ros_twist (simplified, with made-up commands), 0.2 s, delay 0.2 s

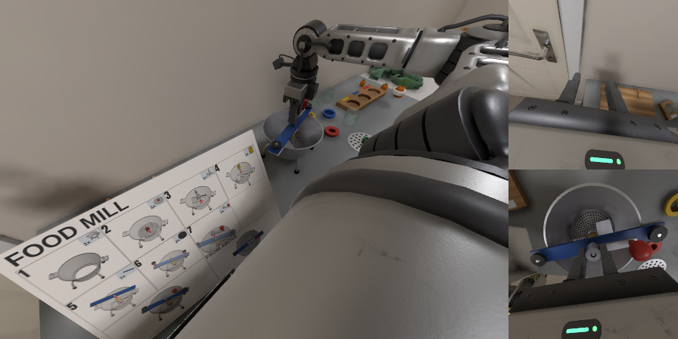R 342 -492 164, 1 -1 -100, 20 -98 1, 25. L 492 281 327, 80 -17 -58, -21 -98 1, 46. Base. Head -46 52. Camera 91 -53 518, 43 -44 -79, -72 -70 0

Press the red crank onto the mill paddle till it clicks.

right_twist: {linear: {x: 0.001, y: 0.000, z: 0.016}, angular: {x: 0.00, y: 0.00, z: 0.00}}
right_gripper: {position: 0.015}
left_twist: {linear: {x: 0.000, y: 0.000, z: 0.000}, angular: {x: 0.00, y: 0.00, z: 0.00}}
left_gripper: {position: 0.046}
cmd_vel: {linear: {x: 0.000, y: 0.000}, angular: {z: 0.00}}
head: {pan: 0.00, tilt: 0.00}
